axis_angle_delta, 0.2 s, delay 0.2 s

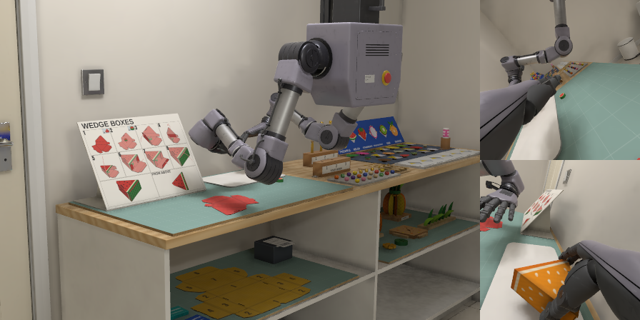R 533 -59 896, -16 31 -94, 49 85 19, 90, tips 15 -6 125, 26 104 125, 5 94 126, -15 93 122, -37 92 108. L 355 168 877, 0 -34 -94, 1 94 -34, 29, tips 56 -104 74, 30 -143 97, 5 -153 102, -20 -145 98, -44 -122 85. Base. Camera -1270 1697 1297, 72 -67 -17, -68 -73 0

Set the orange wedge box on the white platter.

right position: 0.0 0.0 -1.1; gripper: 7.6; thumb: 0.1 0.8 0.2; index: -0.1 -0.8 0.2; middle: 0.0 -0.3 0.0; ring: 0.0 0.0 0.0; little: 0.0 0.1 0.0
left position: 0.0 0.0 0.0; index: 0.0 0.0 0.0; middle: 0.0 -0.1 -0.1; ring: 0.0 0.0 0.1; little: 0.0 0.0 0.0
base: 0.0 0.0 0.0
